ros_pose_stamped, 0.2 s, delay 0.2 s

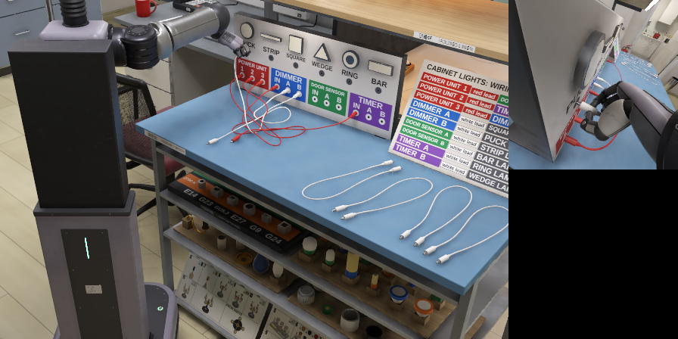R 554 -443 1000, 37 -36 -86, -70 -72 0, 2, tips 15 28 90, 16 47 91, 5 38 52, -8 36 47. Base. Camera -1522 -434 1796, 85 -2 -52, -2 -100 1
pose: {position: {x: 0.5542, y: -0.4428, z: 0.9997}, orientation: {x: 0.893, y: -0.361, z: 0.248, w: 0.102}}
gripper: {position: 0.0018}
thumb: {thumb_x: 0.0150, thumb_y: 0.0278, thumb_z: 0.0902}
index: {index_x: 0.0155, index_y: 0.0467, index_z: 0.0911}
middle: {middle_x: 0.0052, middle_y: 0.0378, middle_z: 0.0521}
ring: {ring_x: -0.0083, ring_y: 0.0360, ring_z: 0.0470}
base: {forward: 0.0000, left: 0.0000, turn_left: 0.000}

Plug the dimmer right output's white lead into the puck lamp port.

pose: {position: {x: 0.5549, y: -0.4439, z: 1.0005}, orientation: {x: 0.893, y: -0.361, z: 0.249, w: 0.102}}
gripper: {position: 0.0000}
thumb: {thumb_x: 0.0192, thumb_y: 0.0490, thumb_z: 0.0780}
index: {index_x: 0.0196, index_y: 0.0286, index_z: 0.0781}
middle: {middle_x: 0.0052, middle_y: 0.0378, middle_z: 0.0531}
ring: {ring_x: -0.0083, ring_y: 0.0360, ring_z: 0.0471}
